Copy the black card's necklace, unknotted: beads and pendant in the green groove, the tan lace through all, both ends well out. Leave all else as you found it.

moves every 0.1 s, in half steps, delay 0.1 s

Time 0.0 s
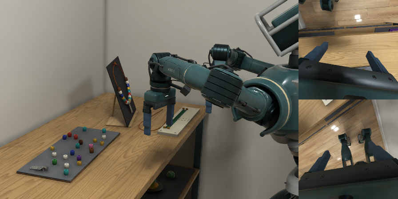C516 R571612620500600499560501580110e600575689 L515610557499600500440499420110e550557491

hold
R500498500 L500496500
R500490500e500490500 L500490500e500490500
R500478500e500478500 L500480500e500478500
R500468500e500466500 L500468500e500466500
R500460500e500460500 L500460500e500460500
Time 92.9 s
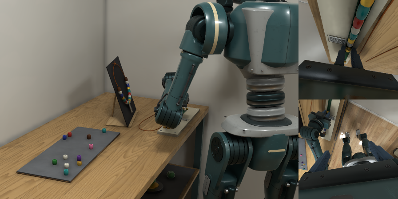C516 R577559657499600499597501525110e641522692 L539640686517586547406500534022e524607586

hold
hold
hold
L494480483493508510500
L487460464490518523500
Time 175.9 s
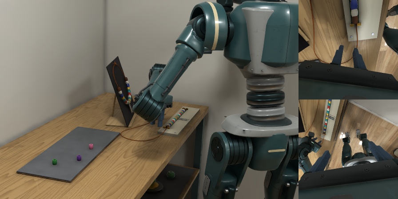C516 R577559657499600499597501525110e641522692 L513635635495600495573500432028e505593565

L496498496499504501500
L500500500
hold
L500502497500500500494
L499508480503506497500
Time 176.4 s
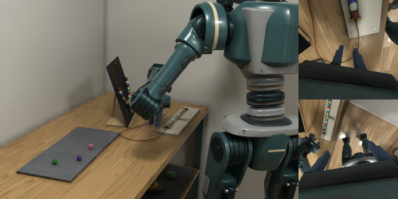C516 R577559657499600499597501525110e641522692 L512635635494600494570500428028e504592564

L498514460505514494500
L498522443508522491500
L498528438508524491500e501444419
L498536458504516493500e504464449
L499536483e506490481
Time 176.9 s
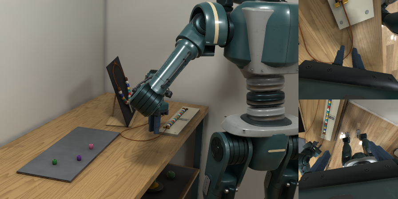C516 R577559656499600499597501525110e641522692 L511639624499600499559500419022e504583549

L500526497
L500514500
L500506500
hold
L500502500500500500478
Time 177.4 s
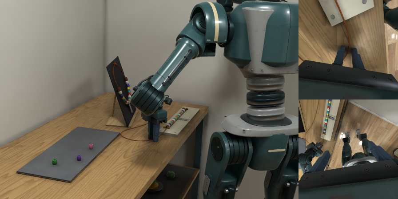C516 R577559656499600500597501525110e641522692 L511645622500600500557500418022e505582547

hold
hold
hold
L503502497
hold
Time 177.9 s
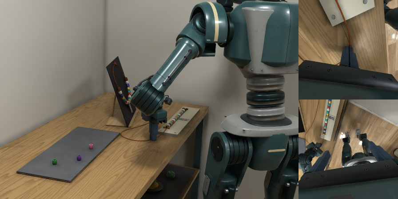C516 R577559657499600499597501525110e641522692 L511645622500600500557500418001e505582547

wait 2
L507500501500490500500
L513498507500480500500
L515496511500476500500
L513494512499474499500
L516494515499474499500
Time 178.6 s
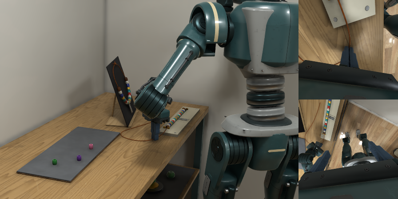C516 R577559657499600500597501525110e641522692 L513645623500600500566500425001e508585548

L516492521500474500500
L519490526500474500500
L524490530500474500500
L521490530500474500500e515528531
L517492526500476500500
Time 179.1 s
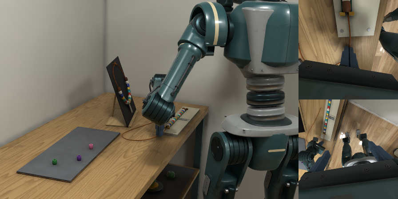C516 R577559657499600500597501525110e641522692 L518642629500600500582499443001e514593554

L511494524500476500500
L511496526500476500500
L511498535500478500500
L513500542500480500500
L512502541500486500500
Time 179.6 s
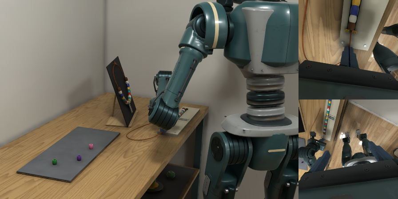C516 R577559656499600500597501525110e641522692 L522641636501600500593499463001e519599562

L510502534500490500515
L505500518500494500500
L502500507
hold
L499498499501502501512
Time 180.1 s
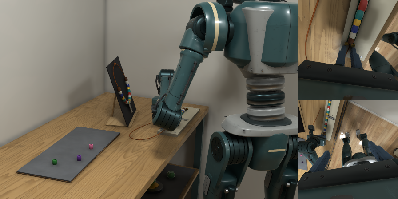C516 R577559657499600500597501525110e641522692 L524641643501600500596499471016e522603570

L496482496500506500500
L490468491499514501500
L475472483494528503500e459482495
L465486473493542505500e446470485
L462494470493548505500e444464478
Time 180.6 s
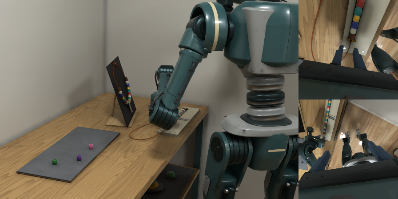C516 R577559657499600499597501525110e641522692 L521636641499600498592500460028e517601569

L463494472494546503500
L469494477494538503500
L477496484496526502500
L488500492497514500500
hold
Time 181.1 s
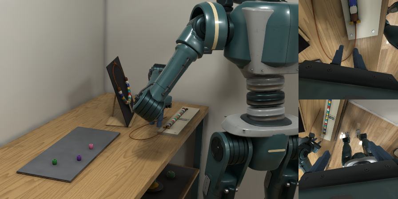C516 R577559657499600499597501525110e641522692 L513635635494600494571500430028e505593564

hold
hold
L495506482503504497494
L489514465505510494500
L484524453507516493500
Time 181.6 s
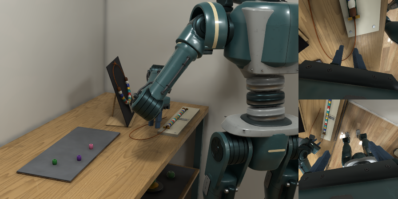C516 R577559657499600499597501525110e641522692 L511636632496600495568499427023e505591562

L482530451508516491500
L490534466505510494500
L495532487
L499524499
L500514500
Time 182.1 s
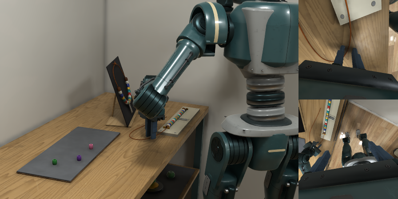C516 R577559657499600499597501525110e641522692 L509644624500600500561500421022e507584549

hold
hold
L500502500500500500478
hold
hold
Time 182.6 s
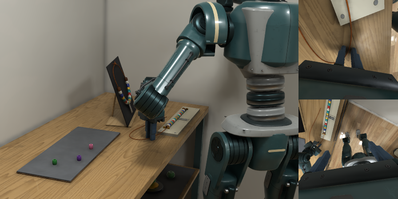C516 R577559657499600499597501525110e641522692 L508645624500600500561500421012e507585549

hold
hold
hold
L518494513500494500500
L534486526500486500500e507524525
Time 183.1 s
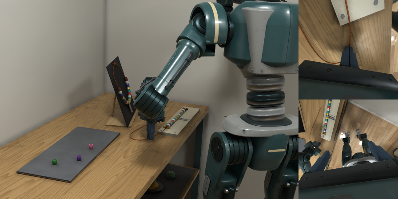C516 R577559657499600500597501525110e641522692 L509645624500600500561500421001e507585549

L535482533500480500500
L532484530500478500500
L526488524500476500500
L518492519500474500500
L512496517500472500500
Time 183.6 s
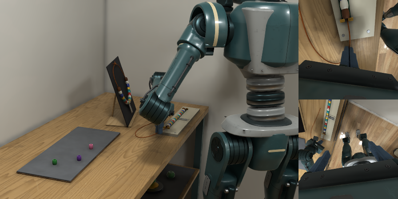C516 R577559657499600500597501525110e641522692 L517641631500600500575500434001e511592556

L512500514500472500500
L511500515500472500500
L512500519500472500500
L514500526500474500500
L517500535500478500500e514522538
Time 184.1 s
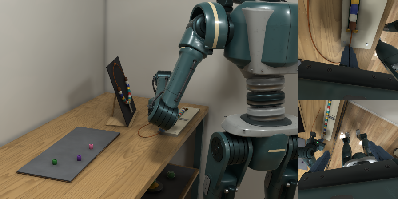C516 R577559657499600500597501525110e641522692 L521641636500600500590500456001e518599561

L516500536500486500500
L511502532500494500515
L508502518
L503500506
hold
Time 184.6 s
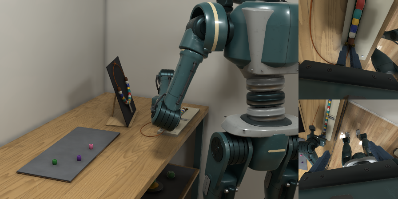C516 R577559657499600500597501525110e641522692 L524641643500600500594500465016e521603570

L500496500500500500512
L497482497500504500500
L490468493499510501500
L475474483496524502500
L465486473493538505500
